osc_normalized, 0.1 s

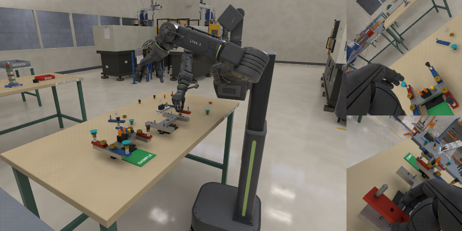R 315 118 102, -5 1 -100, 17 99 0, 18, tips 13 22 105, 20 53 106, 5 53 105, -8 35 47, -18 35 43. L 317 472 350, 0 0 -100, -100 0 0, 81, tips 13 10 103, 18 -89 104, 3 -89 105, -11 -90 102, -24 -88 86. Base. Camera -84 1234 521, 35 -87 -36, -93 -37 0

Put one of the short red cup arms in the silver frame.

[-0.002, -0.001, -0.014, 0.006, 0.001, 0.005, 0.91, 0.000, 0.000, 0.000, 0.000, 0.000, 0.000, 0.000, 0.000, 0.000, 0.000, 0.000, 0.000, 0.000, 0.000, 0.000, 0.000, 0.000, 0.000, 0.000, 0.000, 0.000, -1.00, 0.000, 0.000, 0.000, 0.000, 0.000, 0.000, 0.000, 0.000, 0.000, 0.000, 0.000, 0.000, 0.000, 0.000, 0.000, 0.000, 0.000, 0.000]
